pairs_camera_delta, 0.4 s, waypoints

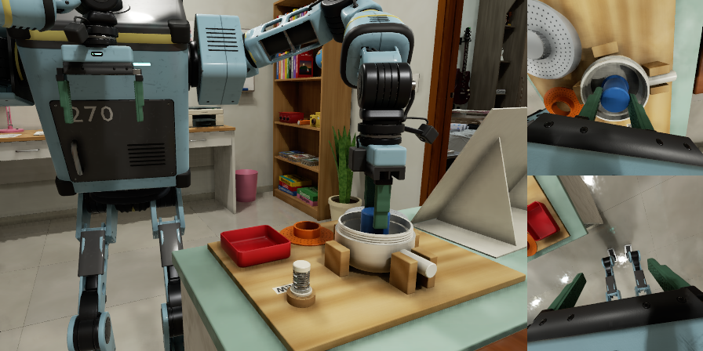R -291 -109 683, 0 97 22, -96 6 -26, 110. L 184 66 615, 1 98 22, -1 22 -98, 45. Base. Camera 297, 0 -97 -22

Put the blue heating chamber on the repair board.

R: position x=+0 y=+0 z=+0 | L: position x=-15 y=-41 z=-14 rotation rx=+0.0 ry=+0.0 rz=+0.1 grip=-10
